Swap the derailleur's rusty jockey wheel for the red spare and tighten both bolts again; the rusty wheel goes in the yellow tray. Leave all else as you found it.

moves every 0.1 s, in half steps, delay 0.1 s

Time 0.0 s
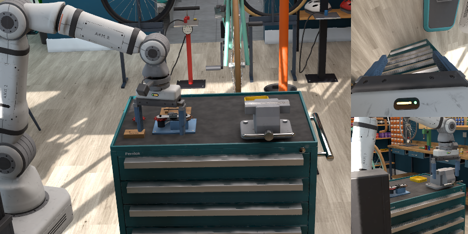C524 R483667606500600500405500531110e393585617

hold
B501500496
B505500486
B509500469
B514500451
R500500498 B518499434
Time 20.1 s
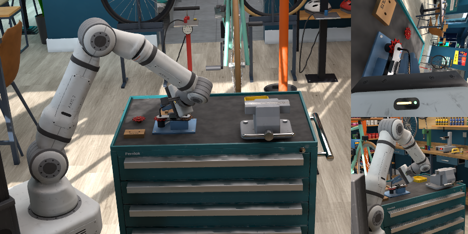C524 R479693716445550567469413539003e440610652

R497500504500466500500
R495500505500464500500
R494500503502464500500
R494500503502464500500
R494500503502462500500
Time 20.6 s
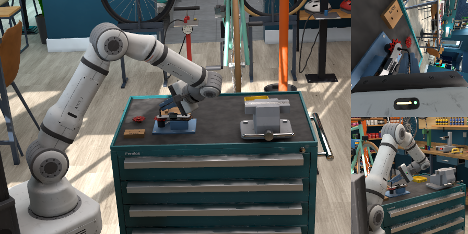C524 R478693716427549547459413528003e447616658

R494500503502462500500
R496500502500466498500
R498500502500480498500
R500500502502492500500
hold
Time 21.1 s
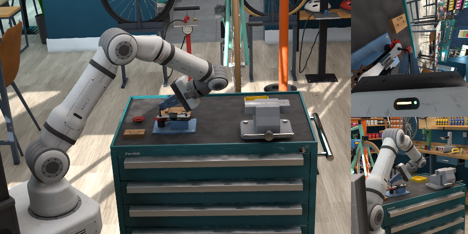C524 R477693717416550523453413515003e452622665

R500500502
R500500502500504498500
R502500502500510498500
R502498502502514500500
R502494502502512500500
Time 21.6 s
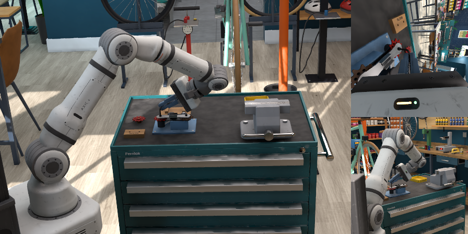C524 R477693717417550525453413516003e452622665

R502486502
R502472504505500493500
R505464505510496487500
R506478513521490473500
R511498523532486462500
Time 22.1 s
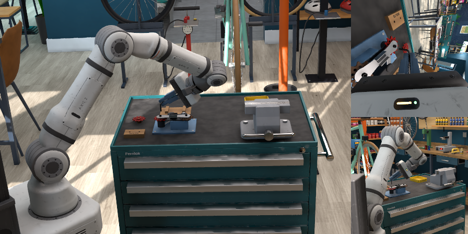C524 R478689717419551530451414515003e449619663

R513508527537480455500
R515508526536478451500
R516510528534474449500
R516508528532472450500
R516508528530470450500
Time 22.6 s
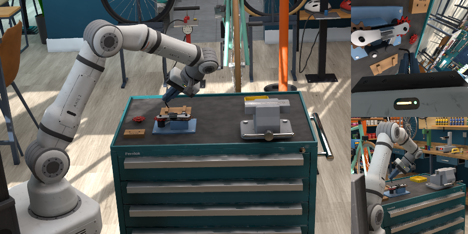C524 R481689724439570536421442478003e441614662

R516508528530468450500
R516508528528466450500
R514508529524466451500
R514506529522464451500
R513504527520462449500
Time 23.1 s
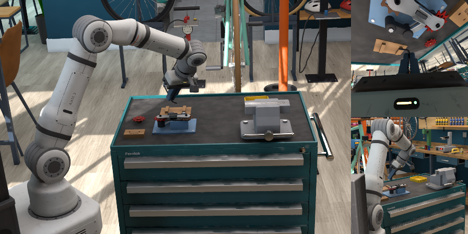C524 R485692732462583541418490444003e434610661

R516506528518462449500
R514504529516460450500
R514506529512458450500
R512506529510458450500
R512508531510460450500
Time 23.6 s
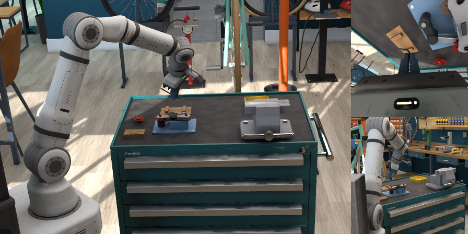C524 R489693739484588545445530422003e428607661

R512512533508460453500
R510532533503468461500
R508550533503478473500
R505548526502488486500
R502532514
